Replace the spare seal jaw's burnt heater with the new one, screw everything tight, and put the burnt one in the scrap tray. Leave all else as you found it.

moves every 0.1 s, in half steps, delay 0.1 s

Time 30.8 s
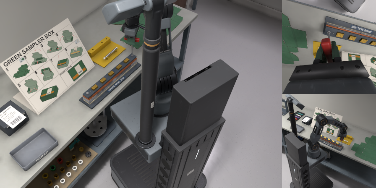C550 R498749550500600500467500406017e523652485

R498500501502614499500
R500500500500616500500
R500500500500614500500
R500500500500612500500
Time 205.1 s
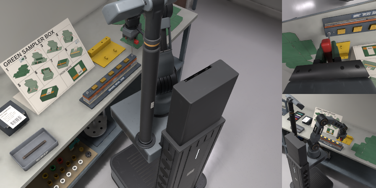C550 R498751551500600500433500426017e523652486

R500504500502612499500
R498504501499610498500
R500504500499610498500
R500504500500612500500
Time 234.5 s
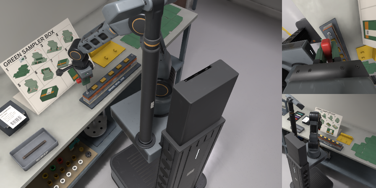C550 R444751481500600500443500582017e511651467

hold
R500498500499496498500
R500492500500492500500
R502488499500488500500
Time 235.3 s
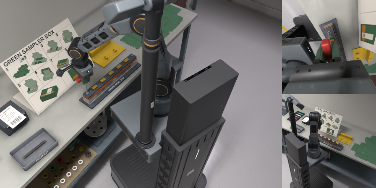C550 R444749481500600500432500573017e512651467

R502500499500406500500
R500500500500388500500
R501500502497386499500
R501500502497386499500
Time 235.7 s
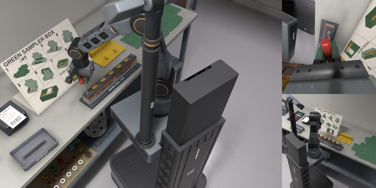C550 R444749481500600500401500512017e512651467

R500500500498386501500
R500500500500384500500
R500500500500388500500
R500500500498386501500
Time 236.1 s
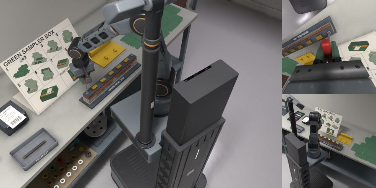C550 R444749481500600500425500434017e512651467

R500500500498386501500
R501500502500384500500
R501500502500386500500
R500500500497388499500
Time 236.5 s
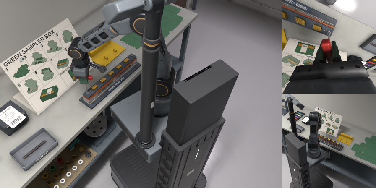C550 R444749481500600500501500400017e512651467

R500500500497386499500
R500500500500386500500
R500500500500386500500
R500500500498384501500
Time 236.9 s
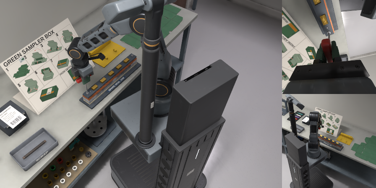C550 R444749481501600500575500434017e512651467

R500500500498386501500
R500500500498386501500
R500500500498386501500
R500500500498384501500
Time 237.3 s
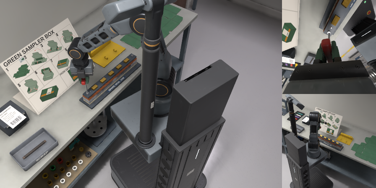C550 R444749481500600500599500514017e512651467

R500500500500386500500
R500498500500386500500
R500500500498394501500
R500504500498432501500
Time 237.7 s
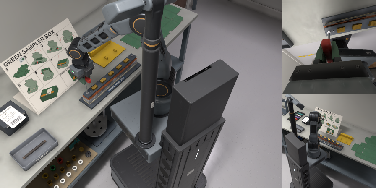C550 R444749481500600500556500583017e512651467

R500508500
R500510500
R500508500500508500500
R500504500500544500500
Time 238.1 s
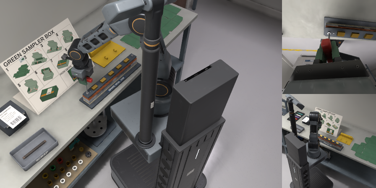C550 R444751481500600500539500592017e511651467

R500504500500586500500
R500504500500606500500
R500504500500612500500
R500504500500612500500
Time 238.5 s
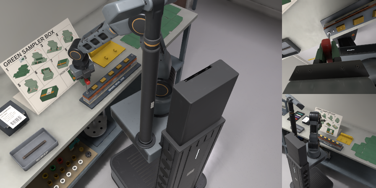C550 R444751481500600500579500562017e511651467

R500504500502610499500
R502504499502610499500
R502504499500612500500
R500504500500610500500
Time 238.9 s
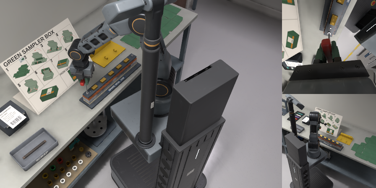C550 R444751481500600501597500475017e511651467

R500504500499612498500
R500504500500612500500
R502504499500612500500
R499504498500610500500
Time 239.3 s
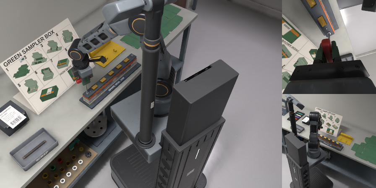C550 R444751481500600500547500412017e511651467

R499504498500610500500
R500504500500612500500
R500504500500612500500
R500504500500610500500
